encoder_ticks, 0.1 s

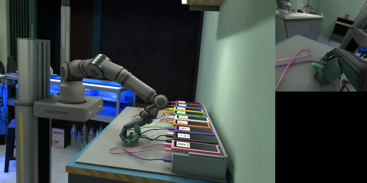R joints 44 73 41 62 111 -100 17, 434 -296 869, -1 -50 -86, -100 7 -3, 2, tips 15 28 90, 16 48 92, 5 37 56. Torso joints 586. Base. Camera 612 -1247 1250, -16 97 -17, 98 17 6
2547,2876,2516,2749,3308,916,2237,2,15,28,90,16,48,92,5,37,56,586,0,0,2048

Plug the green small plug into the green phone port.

2557,2842,2525,2768,3318,899,2229,0,15,31,89,16,44,90,5,38,54,586,0,0,2048
